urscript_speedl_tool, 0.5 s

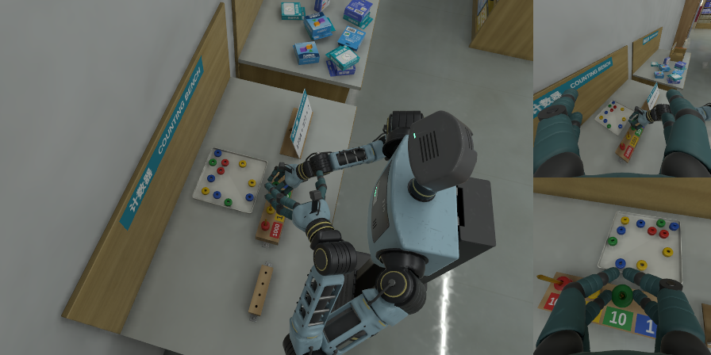R 63 1258 633, -69 72 4, 5 -1 100, 3, tips 19 -11 128, 19 8 127, -19 22 131, -19 -21 131. L 93 824 407, -30 33 89, 95 7 30, 112, tips 19 66 131, 19 -66 131, -19 -66 131, -19 66 131. Base. Camera 1399, 3 89 46, 100 -3 0

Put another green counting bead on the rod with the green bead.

speedl(in_tool([-0.072, -0.001, 0.076, 0.00, 0.00, 0.00]), a=5) # right
rq_move(249) # right
set_thumb([0.000, 0.000, 0.000]) # right
set_index([0.000, 0.000, 0.000]) # right
set_middle([0.000, 0.000, 0.000]) # right
set_ring([0.000, 0.000, 0.000]) # right
speedl(in_tool([0.000, 0.000, 0.000, 0.00, 0.00, 0.00]), a=5) # left
rq_move(0) # left
set_thumb([0.000, 0.000, 0.000]) # left
set_index([0.000, 0.000, 0.000]) # left
set_middle([0.000, 0.000, 0.000]) # left
set_ring([0.000, 0.000, 0.000]) # left
set_base([0.000, 0.000, 0.000])
